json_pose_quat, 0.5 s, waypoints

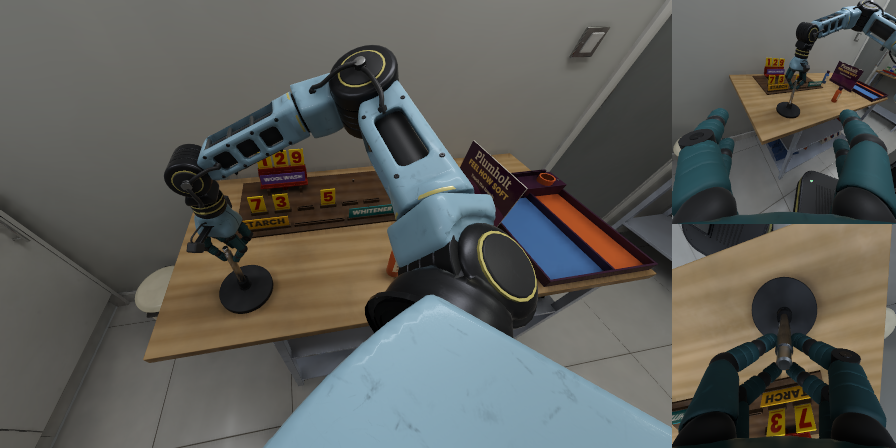R 493 -197 971, 0 0 -100, 87 50 0, 12, tips 18 -14 131, 19 14 131, -19 10 130, -19 -10 130. L 455 262 1114, 19 -95 -26, -95 -24 18, 112, tips 19 66 131, 19 -66 131, -19 -66 131, -19 66 131. Base. Head -54 47. Camera 100 -64 1427, 40 -55 -73, -81 -59 0
{"right": {"position": [0.493, -0.197, 0.971], "rotation": [0.002, -0.501, -0.866, 0.002], "gripper": 0.012, "thumb": [0.018, -0.014, 0.131], "index": [0.019, 0.014, 0.131], "middle": [-0.019, 0.010, 0.130], "ring": [-0.019, -0.010, 0.130]}, "left": {"position": [0.455, 0.262, 1.114], "rotation": [0.429, 0.659, -0.441, 0.432], "gripper": 0.112, "thumb": [0.019, 0.066, 0.131], "index": [0.019, -0.066, 0.131], "middle": [-0.019, -0.066, 0.131], "ring": [-0.019, 0.066, 0.131]}, "base": [0.000, 0.000, 0.000], "head": [-0.942, 0.822]}

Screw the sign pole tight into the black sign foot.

{"right": {"position": [0.481, -0.199, 0.971], "rotation": [0.001, -0.741, -0.671, 0.000], "gripper": 0.000, "thumb": [0.018, 0.014, 0.115], "index": [0.019, -0.026, 0.103], "middle": [-0.019, -0.024, 0.106], "ring": [-0.019, 0.024, 0.106]}, "left": {"position": [0.454, 0.262, 1.114]}, "head": [-0.940, 0.822]}
